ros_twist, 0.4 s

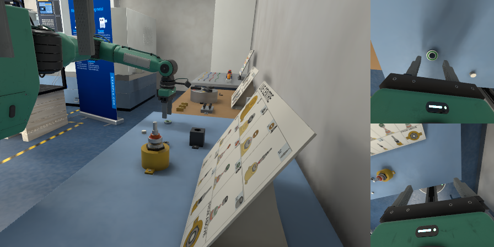R 446 -100 341, 0 -1 -100, 0 -100 1, 110. L 330 646 47, -1 1 -100, 0 -100 -1, 58. Base. Camera 665 -331 345, -23 92 -32, 97 26 4

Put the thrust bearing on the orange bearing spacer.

right_twist: {linear: {x: 0.000, y: 0.000, z: 0.000}, angular: {x: 0.00, y: 0.00, z: 0.00}}
right_gripper: {position: 0.110}
left_twist: {linear: {x: 0.007, y: 0.000, z: -0.031}, angular: {x: 0.00, y: 0.00, z: 0.00}}
left_gripper: {position: 0.058}
cmd_vel: {linear: {x: 0.000, y: 0.000}, angular: {z: 0.000}}
